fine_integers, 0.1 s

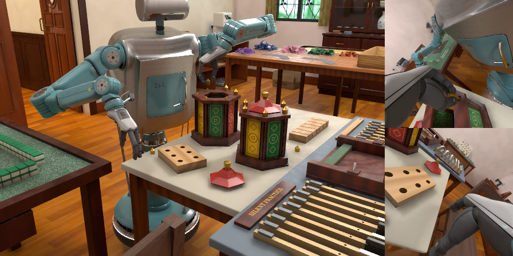R 474 -346 69, -1 0 -100, 100 0 -1, 96, tips 15 -12 123, 21 106 124, 4 106 125. L 363 72 224, 0 0 -100, 25 97 0, 9, tips 15 -34 124, 24 -56 126, 7 -60 125. Base. Camera 1496 -814 544, -77 54 -34, 58 81 -1
47406,-34621,6854,-22192,-22206,95,9600,1502,-1202,12308,2121,10563,12425,404,10632,12533,36251,7158,22388,-4034,-31154,-18,907,1495,-3437,12415,2428,-5649,12559,652,-6038,12500,0,0,0

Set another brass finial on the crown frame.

47378,-34587,6882,-22193,-22210,83,9600,1500,-1198,12309,2123,10560,12426,403,10630,12534,36282,6926,22150,-4036,-31191,28,0,1584,-4430,12109,2302,-5129,12381,628,-5593,12324,4,1,0
